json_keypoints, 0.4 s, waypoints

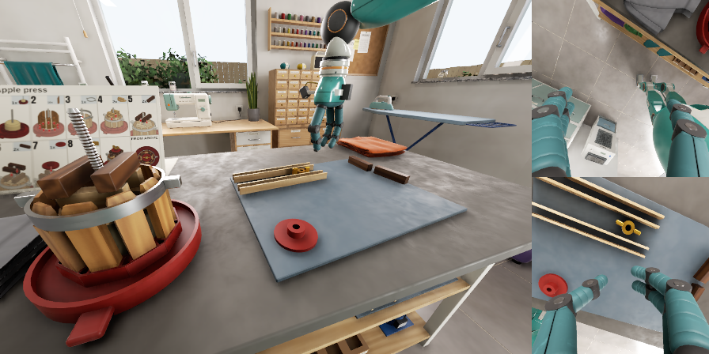R 407 -469 951, 0 0 -100, 4 -100 0, 33, tips 0 -27 146, 12 23 147, -12 24 147. L 275 391 1181, 0 0 -100, 0 -100 0, 126, tips 0 75 145, 12 -74 147, -12 -74 147. Base. Head -42 26. Camera 176 -62 1070, 67 -61 -44, -67 -74 0
{"right": {"points": [407.3, -469.7, 1071.1, 406.3, -442.9, 951.2, 408.3, -495.7, 951.1], "thumb": [0.0, -26.6, 145.6], "index": [11.5, 22.8, 146.7], "middle": [-11.5, 23.9, 146.5]}, "left": {"points": [275.1, 391.0, 1300.7, 275.4, 318.4, 1180.4, 275.2, 464.5, 1181.0], "thumb": [0.0, 75.1, 145.4], "index": [11.5, -74.0, 146.6], "middle": [-11.5, -74.0, 146.6]}, "base": [0.0, 0.0, 0.000], "head": [-0.738, 0.452]}

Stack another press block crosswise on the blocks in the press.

{"right": {"points": [380.3, -608.7, 1050.4, 388.6, -586.1, 930.3, 372.4, -632.2, 930.4], "thumb": [0.0, -23.5, 145.1], "index": [11.5, 23.2, 146.3], "middle": [-11.5, 23.0, 146.1]}, "left": {"points": [275.2, 391.1, 1300.8, 275.4, 318.6, 1180.5, 275.3, 464.7, 1181.1]}, "base": [0.0, 0.1, 0.000], "head": [-0.737, 0.452]}
